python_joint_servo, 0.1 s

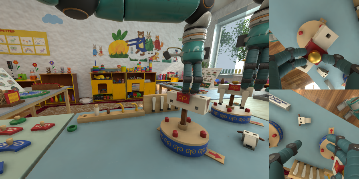R joints 100 80 -64 103 100 -95 -93, 500 -291 213, 0 0 -100, -76 65 0, 55, tips 0 -36 146, 12 35 147, -12 35 147. L joints 118 15 -73 61 -87 92 57, 510 -126 178, 0 0 -100, 97 -25 0, 29, tips 0 24 129, 12 -22 131, -12 -22 131. Torso joints 413. Base. Head 6 12. Camera 193 10 250, 97 11 -21, 11 -99 0
right.servo_j([1.745, 1.404, -1.117, 1.792, 1.737, -1.650, -1.619])
right.gripper.move(0.055)
right.move_thumb(0.000, -0.036, 0.146)
right.move_index(0.012, 0.035, 0.147)
right.move_middle(-0.012, 0.035, 0.147)
left.servo_j([2.068, 0.261, -1.280, 1.072, -1.520, 1.613, 0.997])
left.gripper.move(0.029)
left.move_thumb(0.000, 0.024, 0.129)
left.move_index(0.012, -0.022, 0.131)
left.move_middle(-0.012, -0.022, 0.131)
torso.move(0.413)
base.move(0.000, 0.000, 0.000)
head.move(0.111, 0.209)

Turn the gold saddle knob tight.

left.servo_j([2.072, 0.260, -1.288, 1.068, -1.512, 1.610, 1.492])
left.move_thumb(0.000, 0.023, 0.129)
left.move_index(0.012, -0.023, 0.131)
